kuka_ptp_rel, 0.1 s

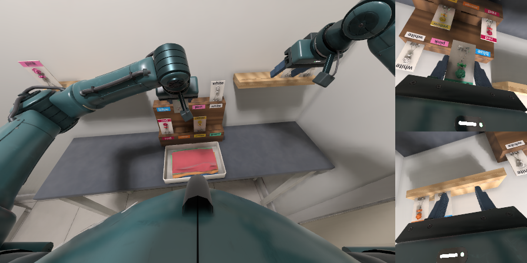R joints 77 58 -50 110 67 -89 38, 538 -283 352, 64 7 -77, -10 99 1, 63. L joints 80 23 -71 113 47 -105 82, 501 61 274, 62 6 -78, -11 99 -1, 55. Torso joints 375. Base. Head 0 48. Camera 108 0 542, 67 0 -74, 0 -100 0

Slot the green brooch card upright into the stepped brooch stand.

R: PTP_REL {A1 -0.28, A2 1.13, A3 0.50, A4 -0.81, A5 0.47, A6 1.02, A7 -1.68}
L: PTP_REL {A1 0.34, A2 -2.47, A3 -1.51, A4 -2.01, A5 -0.58, A6 0.56, A7 1.17}
L: GRIP(51.8)
SET_torso({t1 0.8})
